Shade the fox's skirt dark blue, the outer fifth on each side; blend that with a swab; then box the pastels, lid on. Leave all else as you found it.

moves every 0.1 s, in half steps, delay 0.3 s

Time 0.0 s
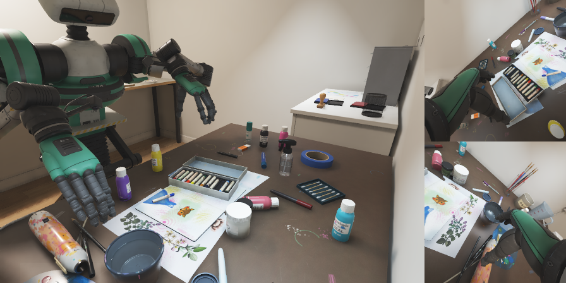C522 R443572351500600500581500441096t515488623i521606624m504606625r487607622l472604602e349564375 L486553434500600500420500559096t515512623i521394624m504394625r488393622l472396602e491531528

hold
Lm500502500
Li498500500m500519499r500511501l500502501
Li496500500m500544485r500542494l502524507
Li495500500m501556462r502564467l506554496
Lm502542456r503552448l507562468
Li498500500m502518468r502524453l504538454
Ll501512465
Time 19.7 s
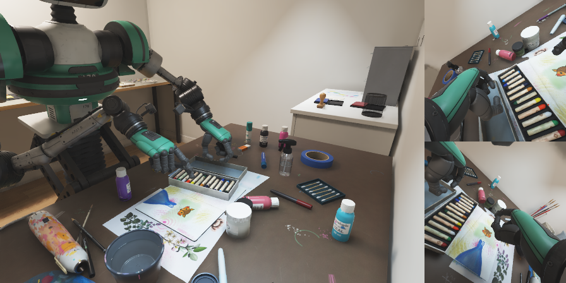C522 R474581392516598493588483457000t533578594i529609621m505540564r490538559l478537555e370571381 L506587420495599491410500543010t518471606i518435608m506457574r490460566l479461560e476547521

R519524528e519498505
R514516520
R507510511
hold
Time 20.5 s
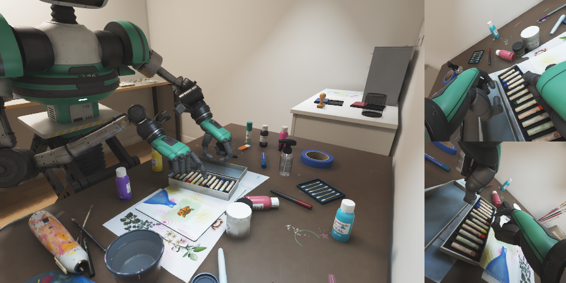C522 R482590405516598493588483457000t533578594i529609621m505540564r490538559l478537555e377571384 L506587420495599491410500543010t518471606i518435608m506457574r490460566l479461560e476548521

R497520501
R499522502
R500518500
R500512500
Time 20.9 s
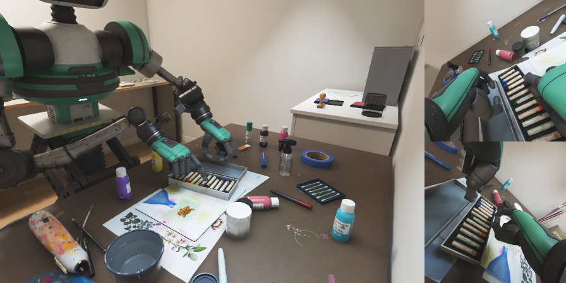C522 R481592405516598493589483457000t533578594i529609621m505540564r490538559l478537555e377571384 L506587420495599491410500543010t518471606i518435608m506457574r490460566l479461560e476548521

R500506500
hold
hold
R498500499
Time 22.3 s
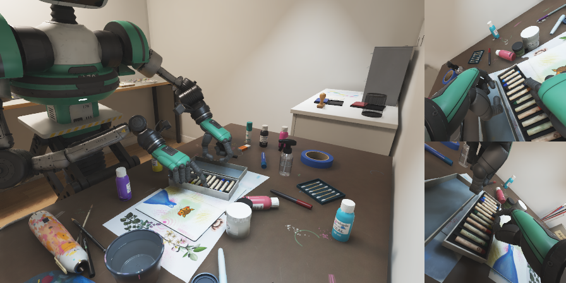C522 R481598405516598493589482458000t533578594i529610621m505540564r490538559l478537555e375572385 L506587420495599491410500543010t518471606i518435608m506457574r490460566l479461560e476548520

Ri500498501
Ri500499501
hold
R499500502499498502500
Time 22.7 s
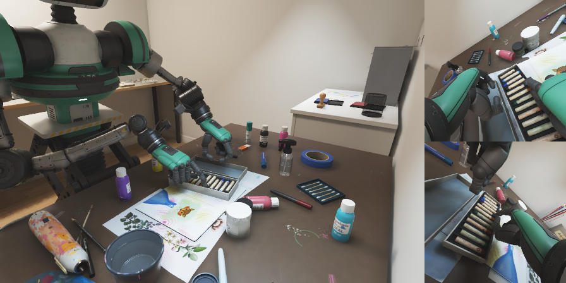C522 R481598405516598493589482458000t533578594i529610621m505540564r490538559l478537555e375572385 L506587420495599491410500543010t518471606i518435608m506457574r490460566l479461560e476548520

hold
R499496502
R499494502
Ri500498501
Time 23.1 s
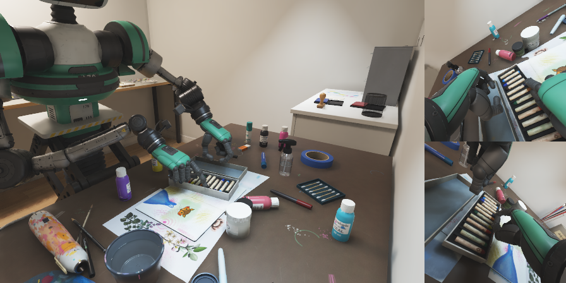C522 R481597405516598493589483458000t533578594i529610621m505540564r490538559l478537555e375572385 L506587420495599491410500543010t518471606i518435608m506457574r490460566l479461560e476548520

R502498501i500499500
R502504501i500501500
R500510500i500501499
R499512502
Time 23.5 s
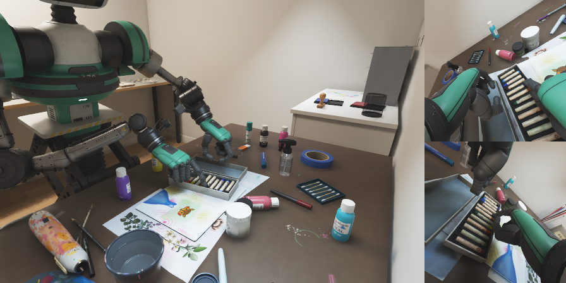C522 R481597406516599493589483458000t533578594i529609622m505540564r490538559l478537555e375572385 L506587420495599491410500543010t518471606i518435608m506457574r490460566l479461560e476548520

R500512500i501500500
R500498500
Ri501498501
hold
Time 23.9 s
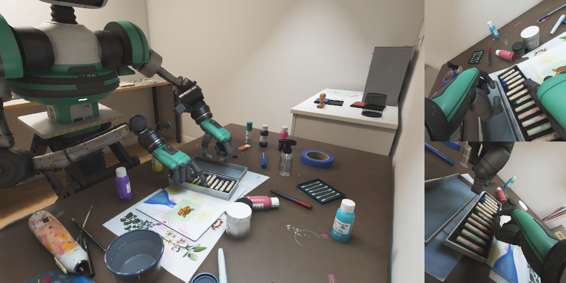C522 R481598406516598493589482458000t533578594i528611621m505540564r490538559l478537555e375572385 L505587420495599491410500543010t518471606i518435608m506457574r490460566l479461560e476548520

hold
Ri500498500
hold
hold
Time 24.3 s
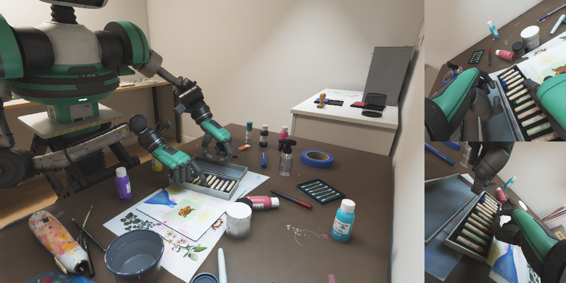C522 R481598406516598493589483458000t533578594i529611621m505540564r490538559l478537555e375572385 L506587420495599491410500543010t518471606i518435608m506457574r490460566l479461560e476548520

R500502500i500498501
R498504499
hold
R497502497
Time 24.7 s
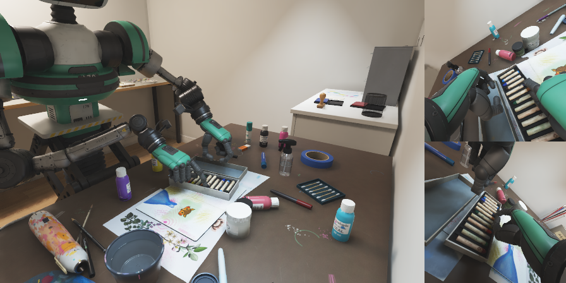C522 R481598406516598493589483458000t533578594i529610621m505540564r490538559l478537555e375572385 L506587420495599491410500543010t518471606i518435608m506457574r490460566l479461560e476548520

R498504495
R498504495
hold
Ri499499501
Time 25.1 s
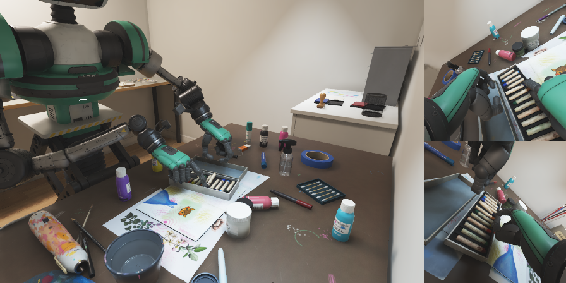C522 R481598406516598493589482458000t533578594i529609621m505540564r490538559l478537555e375572385 L506587420495599491410500543010t518471606i518435608m506457574r490460566l479461560e476548520

hold
hold
hold
hold
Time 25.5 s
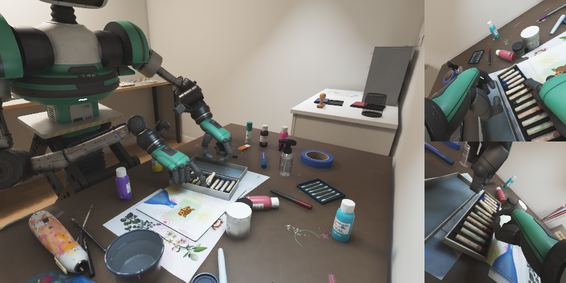C522 R481598405516598493589482459000t533578594i530610621m505540564r490538559l478537555e374572384 L506587420495599491410500543010t518471606i518435608m506457574r490460566l479461560e476548520

Ri498499501 L496508492
R499506497 L492520482
Ri498499500 L488530476
R499504497i499499500 L488534474
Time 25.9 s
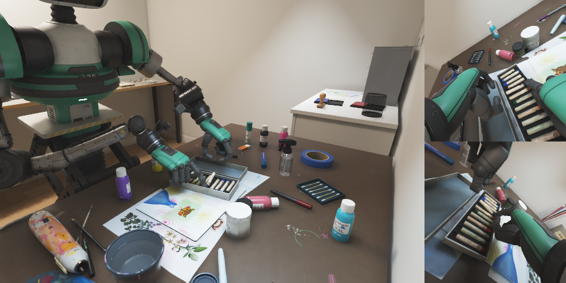C522 R481598405516598493589482459000t533578594i530610622m505540564r490538559l478537555e374572384 L506587420495599491410500543010t518471606i518435608m506457574r490460566l479461560e476548520

R500504500i499499500 L494534483
R500504500i499497501 L496530492
L498522499
Ri500496501 L500514500
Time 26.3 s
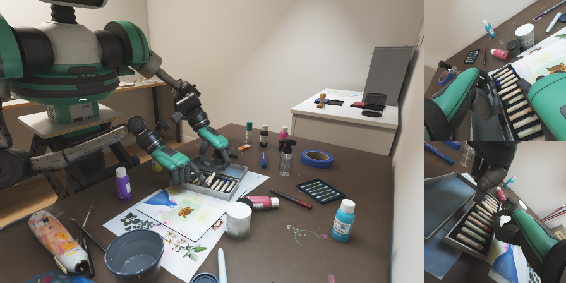C522 R481598405516598493589482459000t533578594i529611621m505540564r490538559l478537555e374572384 L503592416495599491410500543010t518471606i518435608m506457574r490460566l479461560e474551516

Ri500496501
R500506500i500496501 L500502500
hold
hold
